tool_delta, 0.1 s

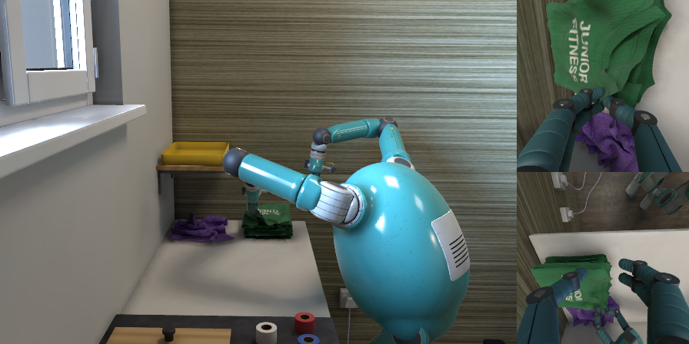R 210 509 1962, -18 98 0, 1 0 -100, 45, tips 0 -31 146, 12 30 146, -12 30 147. L -16 582 1977, 1 81 59, 0 59 -81, 0, tips 0 7 146, 12 -5 148, -12 -4 147. Base. Camera 702, 0 21 98, 100 -1 0

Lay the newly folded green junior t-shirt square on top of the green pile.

R500500500500500500499t500500500i500500500m500500500 L488497498t500476486i500521489m500519490
